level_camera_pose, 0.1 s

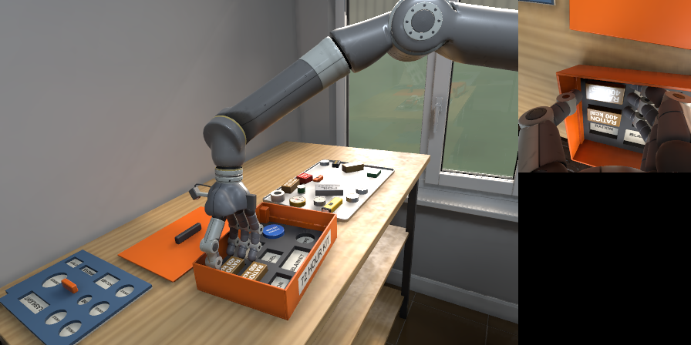R -106 433 630, -10 98 -18, 47 21 86, 80, tips 0 -52 176, 30 48 177, 0 51 178, -30 48 178. Base. Camera 484, -3 35 94, 100 9 0
R474608408490598482547521586080t500500500i500500500m500500500r500500500 B500500500

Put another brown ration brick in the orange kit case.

R474607408490598482547521586082t500499500i500501500r500501500
